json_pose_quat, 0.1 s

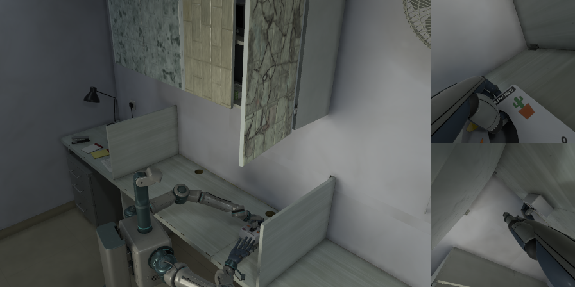R 510 -168 220, 44 18 88, 77 43 -47, 26, tips 55 104 74, 27 140 92, 4 151 96, -17 142 92, -40 121 80. L 754 31 19, 15 -20 -97, -99 -9 -13, 5, tips 17 -40 120, 21 -69 122, 4 -51 125, -12 -55 119, -28 -57 108. Camera -386 -1365 1517, 45 76 -46, 86 -51 1
{"right": {"position": [0.510, -0.168, 0.220], "rotation": [0.833, -0.197, 0.145, -0.497], "gripper": 0.026, "thumb": [0.055, 0.104, 0.074], "index": [0.027, 0.140, 0.092], "middle": [0.004, 0.151, 0.096], "ring": [-0.017, 0.142, 0.092], "little": [-0.040, 0.121, 0.080]}, "left": {"position": [0.754, 0.031, 0.019], "rotation": [0.024, 0.728, -0.674, 0.124], "gripper": 0.005, "thumb": [0.017, -0.040, 0.120], "index": [0.021, -0.069, 0.122], "middle": [0.004, -0.051, 0.125], "ring": [-0.012, -0.055, 0.119], "little": [-0.028, -0.057, 0.108]}}

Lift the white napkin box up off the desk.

{"right": {"position": [0.511, -0.168, 0.220], "thumb": [0.056, 0.104, 0.074]}, "left": {"position": [0.753, 0.031, 0.040], "rotation": [0.026, 0.728, -0.673, 0.124], "gripper": 0.000, "thumb": [0.017, -0.050, 0.116], "middle": [0.005, -0.042, 0.121]}}
